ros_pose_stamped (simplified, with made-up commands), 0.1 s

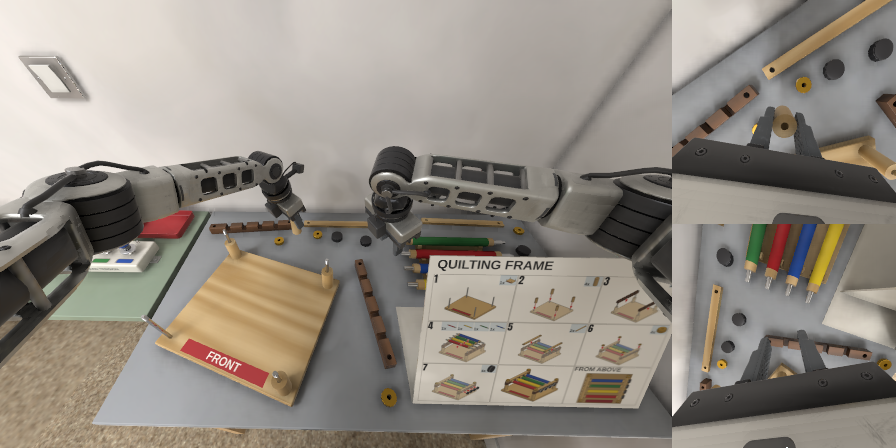R 462 -122 162, 17 -17 -97, -86 -50 -6, 38. L 609 115 84, 19 -18 -97, -72 -70 -1, 27. Base. Head 0 45. Camera 121 0 561, 71 0 -71, 0 -100 0
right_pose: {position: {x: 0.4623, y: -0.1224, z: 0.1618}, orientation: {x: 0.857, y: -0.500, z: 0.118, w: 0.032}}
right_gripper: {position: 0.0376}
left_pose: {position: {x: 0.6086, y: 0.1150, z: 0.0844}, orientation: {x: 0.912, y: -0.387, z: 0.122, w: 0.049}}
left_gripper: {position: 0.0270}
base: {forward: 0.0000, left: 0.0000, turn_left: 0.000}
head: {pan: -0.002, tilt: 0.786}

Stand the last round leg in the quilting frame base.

right_pose: {position: {x: 0.4621, y: -0.1221, z: 0.1620}, orientation: {x: 0.857, y: -0.500, z: 0.119, w: 0.032}}
left_pose: {position: {x: 0.5749, y: 0.1433, z: 0.1162}, orientation: {x: 0.913, y: -0.387, z: 0.121, w: 0.051}}
left_gripper: {position: 0.0000}
base: {forward: -0.0002, left: 0.0000, turn_left: 0.000}
